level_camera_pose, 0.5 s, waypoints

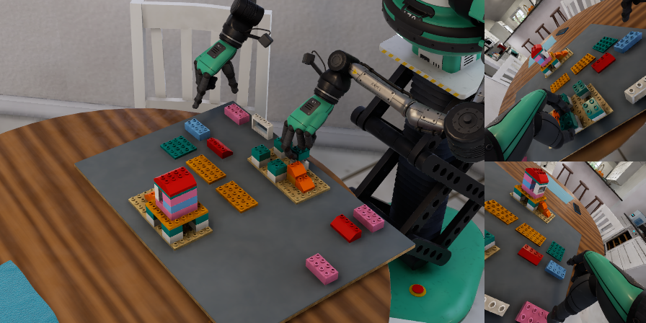R -57 1066 1610, 0 100 0, -82 0 -58, 71, tips 15 -12 123, 15 103 124, 6 44 75, -10 40 66, -22 39 60. L 141 1094 1437, 1 100 -2, 82 0 58, 28, tips 15 -25 124, 23 -68 126, 7 -68 125, -10 -43 56, -22 -42 51. Base. Camera 1162, 1 62 79, 100 -1 0
R486766652500600500418500442071t500500500i500500500m500500500r500500500l500500500 L535773609501600498582500558028t500500500i500500500m500500500r500500500l500500500 B500500500

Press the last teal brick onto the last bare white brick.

R485767648500600500419500441040t500523490i500481492m500500499 L535776608500600500581500558012t502481495i499510498m499508498r500499500l501501501
